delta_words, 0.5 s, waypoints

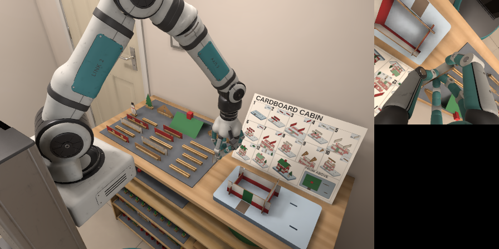R 136 617 689, 0 100 0, -62 0 79, 2, tips 0 -6 145, 41 -13 147, 7 8 145, -6 8 145, -41 -13 147. Base. Camera 1577, -1 59 81, 100 1 0

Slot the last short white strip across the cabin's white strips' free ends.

R right 52 down 34 near 56 ccw 13 close 2t500509494i500500500m495494496r505494496l500500500 B500500500
